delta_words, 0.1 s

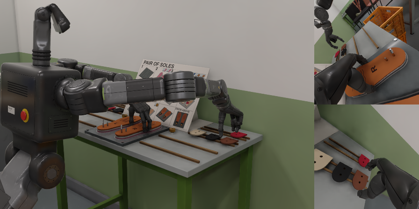R 289 528 1531, 0 100 0, 74 0 67, 75, tips 15 2 124, 23 92 125, 6 92 125, -10 40 66, -21 39 59. L -85 550 1664, 3 100 1, -72 1 69, 76, tips 15 -1 125, 24 -90 126, 6 -94 125, -11 -43 56, -22 -42 51. Base. Camera 582, 0 26 97, 100 1 0

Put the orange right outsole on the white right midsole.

R down 12 near 1 close 4t500502500i500498500m500498500r500500500l500500500 L right 0 close 14t500495500i500502501m500504500r500500500l500500500
